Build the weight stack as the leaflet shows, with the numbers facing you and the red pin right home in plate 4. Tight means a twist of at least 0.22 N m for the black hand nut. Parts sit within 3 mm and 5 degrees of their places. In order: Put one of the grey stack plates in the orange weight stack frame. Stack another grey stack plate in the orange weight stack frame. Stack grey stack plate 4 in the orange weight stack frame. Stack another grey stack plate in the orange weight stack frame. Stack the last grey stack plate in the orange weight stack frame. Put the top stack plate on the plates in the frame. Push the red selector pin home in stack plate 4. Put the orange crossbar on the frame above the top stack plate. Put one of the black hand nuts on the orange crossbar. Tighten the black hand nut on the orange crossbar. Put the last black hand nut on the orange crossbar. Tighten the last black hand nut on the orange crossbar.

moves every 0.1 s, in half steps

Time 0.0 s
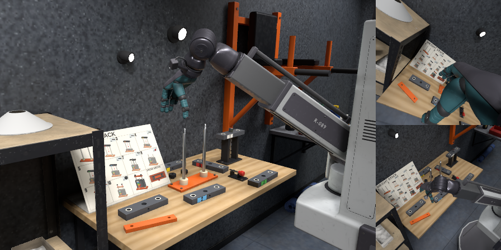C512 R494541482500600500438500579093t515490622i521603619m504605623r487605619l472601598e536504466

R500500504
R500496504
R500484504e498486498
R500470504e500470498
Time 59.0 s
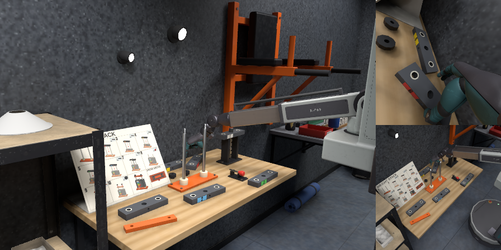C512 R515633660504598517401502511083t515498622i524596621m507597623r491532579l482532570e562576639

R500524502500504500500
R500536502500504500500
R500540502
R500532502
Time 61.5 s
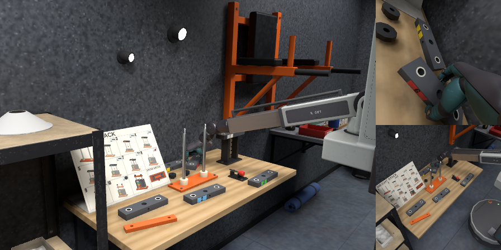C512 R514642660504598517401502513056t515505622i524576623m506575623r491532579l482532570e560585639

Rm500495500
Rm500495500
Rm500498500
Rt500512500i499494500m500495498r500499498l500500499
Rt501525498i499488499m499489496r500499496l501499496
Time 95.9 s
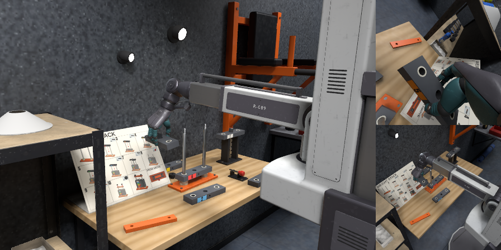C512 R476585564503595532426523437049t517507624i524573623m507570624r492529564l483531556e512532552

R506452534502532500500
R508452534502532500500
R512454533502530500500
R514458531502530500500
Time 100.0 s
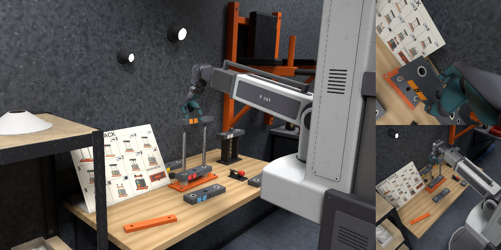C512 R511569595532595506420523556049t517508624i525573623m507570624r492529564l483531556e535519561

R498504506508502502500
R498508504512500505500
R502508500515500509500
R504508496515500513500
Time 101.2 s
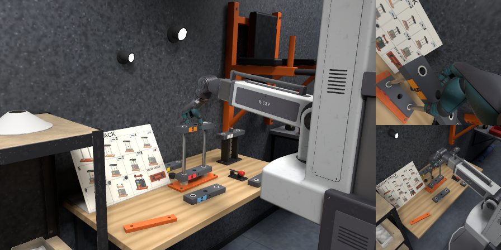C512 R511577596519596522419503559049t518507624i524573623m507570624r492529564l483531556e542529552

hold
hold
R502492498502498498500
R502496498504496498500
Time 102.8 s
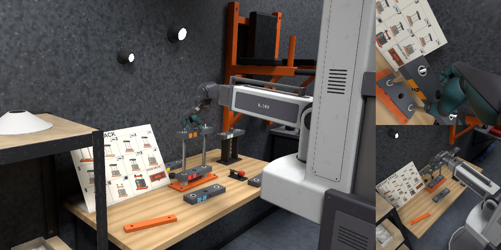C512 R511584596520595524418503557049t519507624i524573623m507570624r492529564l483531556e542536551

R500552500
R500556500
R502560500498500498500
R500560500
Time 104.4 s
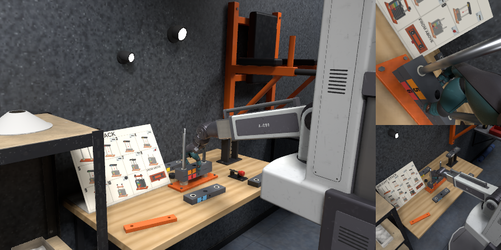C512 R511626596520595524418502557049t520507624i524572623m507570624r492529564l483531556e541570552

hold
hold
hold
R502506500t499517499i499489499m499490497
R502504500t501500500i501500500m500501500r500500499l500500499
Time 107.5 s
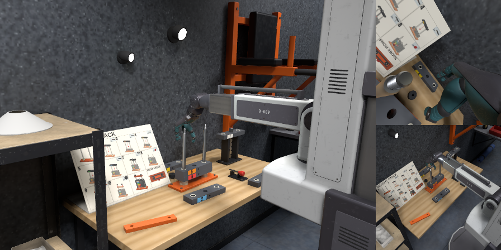C512 R501596613517597517421503562078t515501622i524594622m506594623r492531578l482532570e533546568

R424512578494504508500
R430552580496500506500
R440580575496498504500
R450592569498498504500
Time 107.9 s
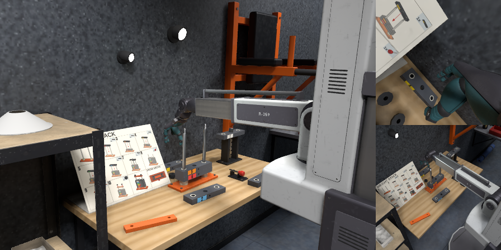C512 R486608629513598513421503562078t515501622i524594622m506594623r492532578l482532570e520553586

R457602558500498504500
R468608546500498502500
R482598531500498502500
R493576514
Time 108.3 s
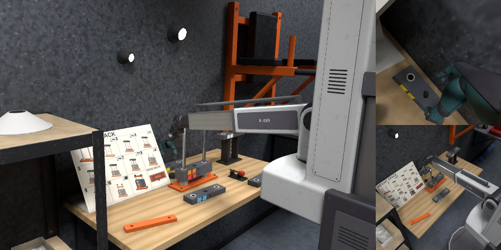C512 R480629638512599512421502561078t515501622i524594622m506594623r492532578l482532570e513571597

R498546504
R500518500
R502504500
hold
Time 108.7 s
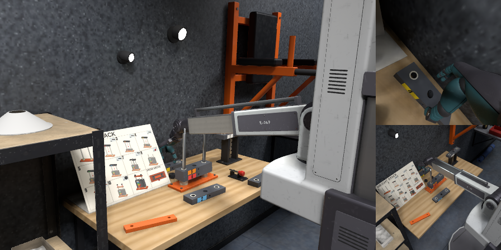C512 R480633638511599513421501561078t515501622i524594622m506594623r492532578l482532570e513577598

hold
hold
R502514500
R502526500500498500500
R502536502
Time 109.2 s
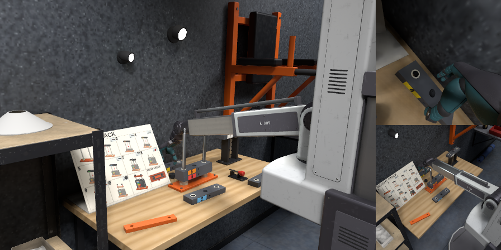C512 R480636638511599513420501560078t515501622i524594622m506594623r492532578l482532570e513579598

R500540502
R500532500
R500518500
hold
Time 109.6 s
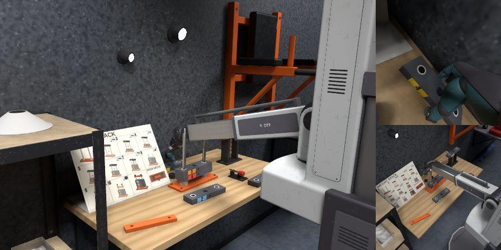C512 R480642638511599513420501560078t515501622i524594622m506594623r492532578l482532570e513585598

hold
R502500500
hold
hold
R500500502
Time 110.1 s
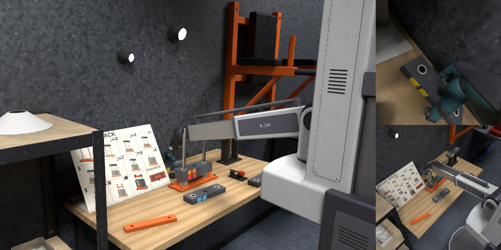C512 R480642638511598513420501560078t515501622i524594622m506594623r492532578l482532570e513585598

R498500502t500503500i500490501m500498500
R496500504t500505500i500489501m500496500
R496500504i500490501
R496500504t500504500i500493500m500496499
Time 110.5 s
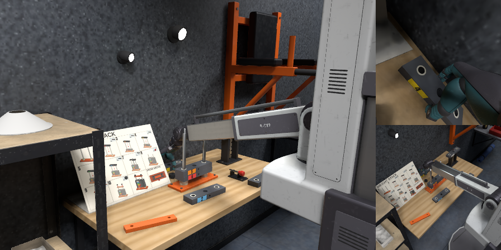C512 R479643638511599513420501560066t515505622i524583623m506590623r492532578l482532570e512586598

R496500504t500503500i500494500m500496499
Rt500503500i500495500m500495500
R498500502498500498500t500501500i500494500m500495500
Rt500498500i500495500m500495500
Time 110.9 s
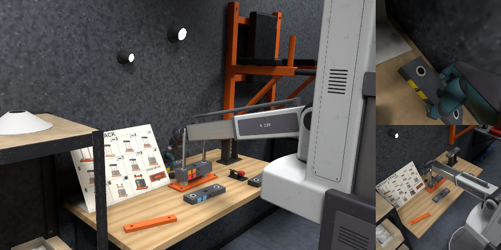C512 R479642638512599512420502560058t515507622i524577623m506583623r492532578l482532570e512585599

Ri500498500m500495500
R500500502i500501500m500495500
Rm500495500
Rm500495500
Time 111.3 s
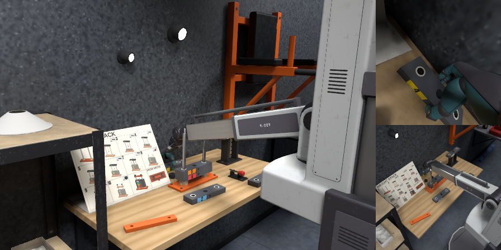C512 R479642638512599512420502560057t515505622i524577623m506577623r492532578l482532570e511585599

Rm500495500
Rm500495500
Rm500495500
Rm500495500
Rt500506500i500497500m500497499
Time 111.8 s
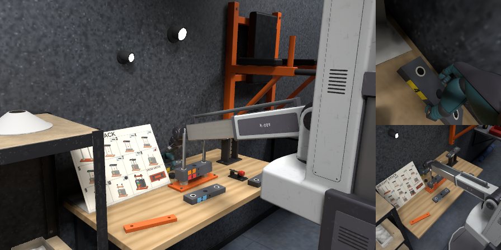C512 R479642639512599512420502560055t515505622i524577623m506572623r492532578l482532570e511585599

Rt500509500i499496500m500497499r500499497l500500498
Rt500510500i499495500m500495499r500499496l501499497
Rt500510499i499494499m500493498r500499496l501499497
Rt500510498i500492499m500491498r500499496l501499497
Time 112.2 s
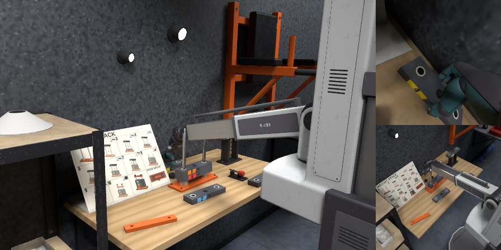C512 R479642638512599512420502560050t516509623i523576623m507572623r492531575l482531567e511585599

Rt500511498r500499496
Rt499512498i500491499m499490497l501500498
Rt499514498i499491499r500500497l501500498
hold
Rt500517497i499490499m499489497r500500497l501500499
hold
Rt500519496i499489498m500488496r499500497l501500499
Rt500520496i499488498l501500499
Rt500521496m500487496r500500497l501500499
Rt500523495i499487498r500500497l501500499
Rt500524495i499486498m499486495l501500499
hold
Rt500526494i499485498m499485495r500500497l501500499
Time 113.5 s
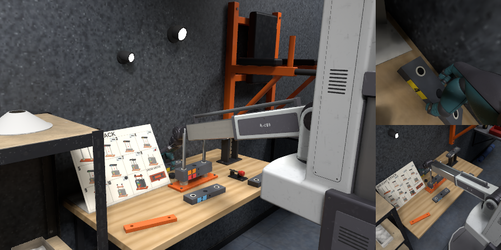C512 R479642638512598512420502560049t516509623i524575623m507571623r492530567l483531560e511585599

Rt500527494i499484498m499484495
Rt500529493i499484497r500500497l501500499
hold
Rt500531492i498483497m499483494r499500497l501500499
Rt501532492i498482497
Rt501533491m499482493l501500499
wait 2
R500498502
R500496502
R500490502
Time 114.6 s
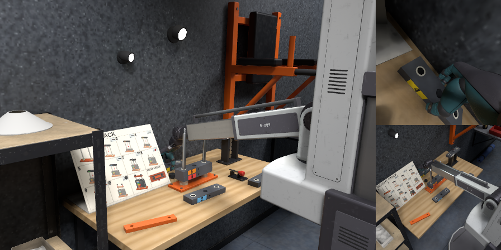C512 R479642638512599512420502560048t516510623i524575623m507571623r492529564l483530558e511585599

R500482502
R502472500
R506464496t499532491i498480496m499481493l501501499
R508462492
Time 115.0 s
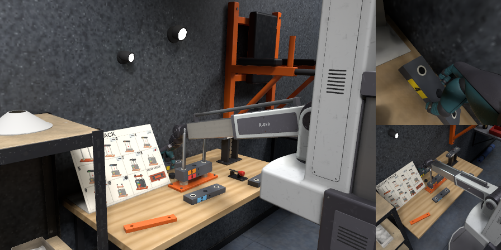C512 R479640638512599512420502560048t516511623i524576623m507572624r492529564l483531557e512582598

R508456492
R506460494
R504472496t502533491i498481497m499481493
R504484498
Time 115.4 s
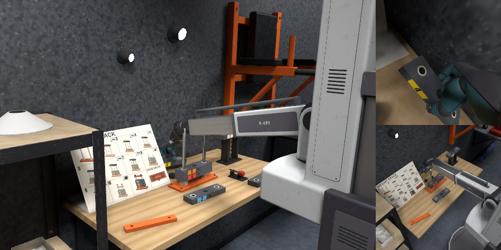C512 R480635637512599512420502560048t516511623i523576623m507572624r492529564l483531556e513578597

hold
hold
hold
hold
hold
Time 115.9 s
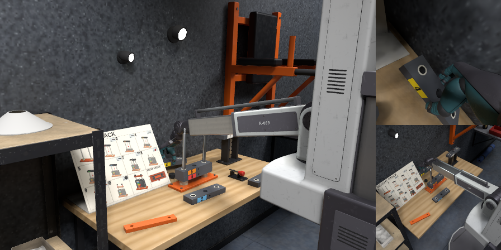C512 R481635637512599512420502560048t517511623i523576623m507572624r492529564l483531556e513578597

R502486496
hold
R502486496t499533491i499480496m498481492
R502486498
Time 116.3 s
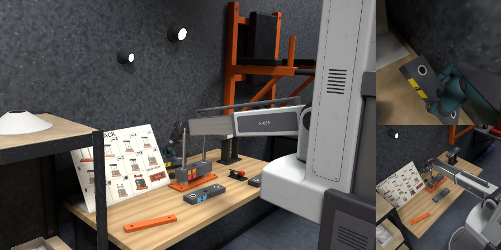C512 R481635637512599512420502560048t517511623i524576623m507572624r492529564l483531556e514578597

hold
hold
R502480498
R504470498500500498500
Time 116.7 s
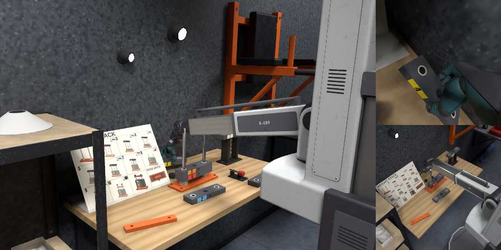C512 R481633637512599512420502560048t516511623i524576623m507572624r492529564l483531556e514577597

R506460500498502494500t502533491
R508452500498504492500
R514444499495506490500
R524440497495508490500
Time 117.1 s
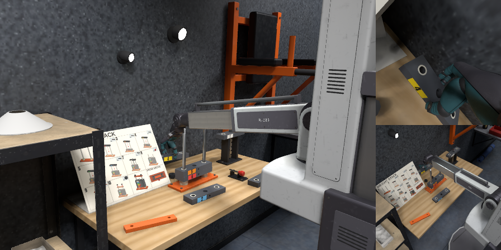C512 R483625636518598509422509563048t517511623i524576623m507572624r492529564l483531556e513570597

R534440494495510490500
R540440492495510488500
R541442490495510488500
R541442488493510490500t499533491
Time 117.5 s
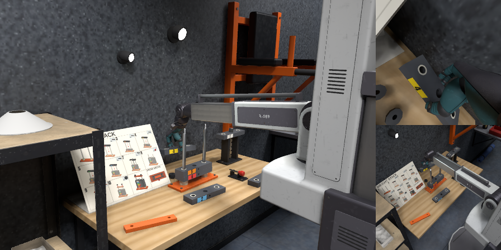C512 R491616635525597505428515567048t518511623i524576623m507572624r492529564l483531556e516560596

R537442484493508490500
R533438480495506490500
R525436477
R519432475498500496500
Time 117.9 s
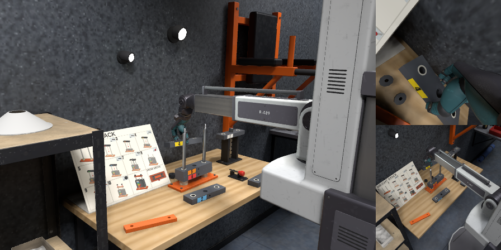C512 R499604630530595500432521570048t517511623i524577623m507573624r492529564l483531556e519549593

R515432473
R513432473500498498500
R508432471500496498500
R508432469500494498500
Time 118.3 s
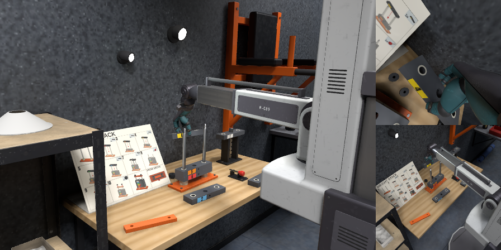C512 R501592624531595501430522568048t516511623i524577623m507573624r492529564l483531556e522539588

R506434470500494500500
R506436470498494500500
R506434468500492498500
R508436466500492498500
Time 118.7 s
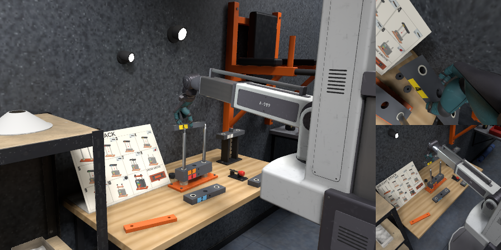C512 R503580617531595503427522565048t516511623i524577623m507573624r492529564l483531556e524529582

R510440461500494500500
R510444457498492500500
R513450453498492498500
R519454453500492498500
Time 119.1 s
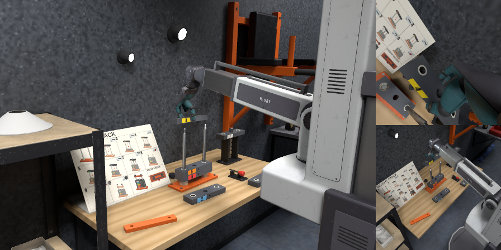C512 R505570608531595504423522560048t516511623i524577623m507573624r492529564l483531556e528520574

R523466453500492500500
R524476455500494500500
R522486461500496498500
R518490467498496498500
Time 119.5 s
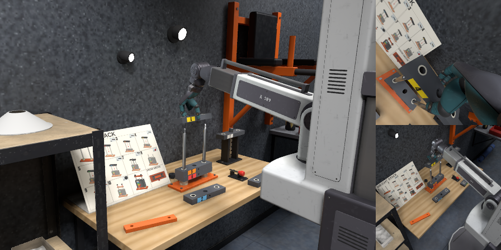C512 R510568599531595506421522557048t516511623i524577623m507573624r492529564l483531556e533518564

R515492477
R509494485
hold
R502492498
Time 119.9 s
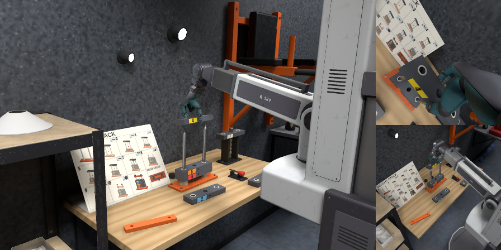C512 R512569596530595505420522556048t516511623i524577623m507573624r492529564l483531556e536519561

hold
hold
hold
hold
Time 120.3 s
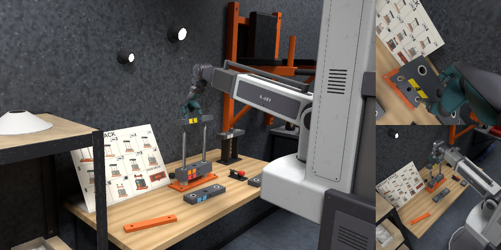C512 R512569596531595505420522556048t516511623i524577623m507573624r492529564l483531556e536519561

hold
R500494500502500500500
R500500500504500500500
R500506500508500504500
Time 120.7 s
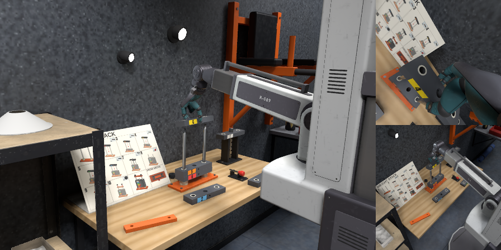C512 R512571596530595507420521557048t516511623i524577623m507573624r492529564l483531556e536520561

R502508498511502509500
R504510496513502513500
R504508496515500513500
R504506496513500511500
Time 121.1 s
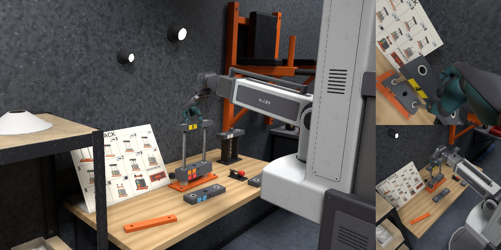C512 R512575596521596517419508558048t516511623i524576623m507573624r492529564l483531556e541526555

R504502496509500510500
R504498498504500506500
R502496498504500502500
hold
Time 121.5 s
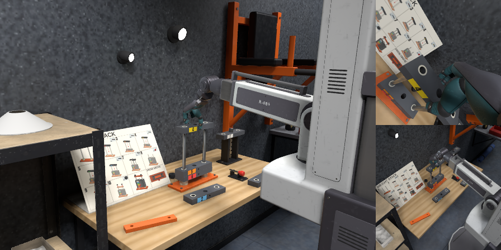C512 R512577595517596520419502559048t517511623i524576623m507573624r492529564l483531556e543530552

hold
hold
hold
R502492500500500502500
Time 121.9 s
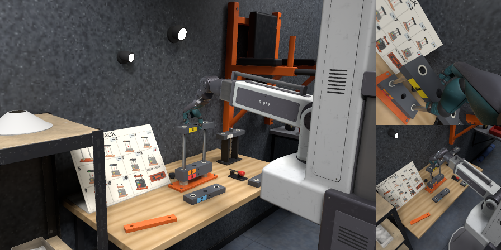C512 R512577595517596520419502559048t517511623i524576623m507573624r492529564l483531556e543530552

R502496500
R502500500
R502502500
R502500500
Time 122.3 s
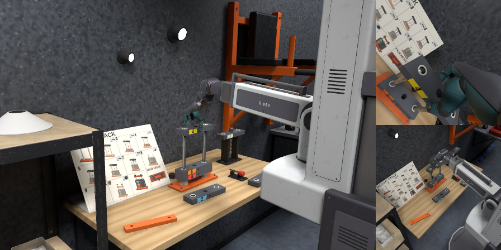C512 R512579596516597520419501559048t517511623i524576623m507573624r492529564l483531556e544532552

R502496500
hold
hold
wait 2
R500496500498498500500
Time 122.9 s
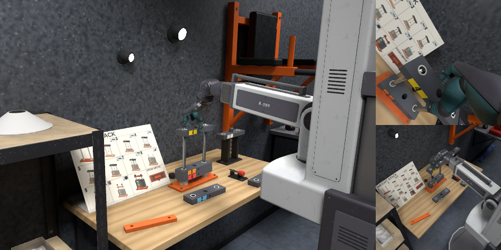C512 R512580596516597520419501559048t517511623i524576623m507573624r492529564l483531556e544532552

R502506500
R502518500496500502500
R502530500494500504500
R502540500492500504500
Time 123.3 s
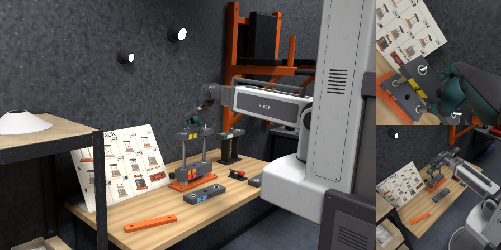C512 R512586596514597518419501558048t517511623i524576623m507572624r492529564l483531556e545537554

R502546500494500504500
R502550500t501533491
R502554500
R502554500
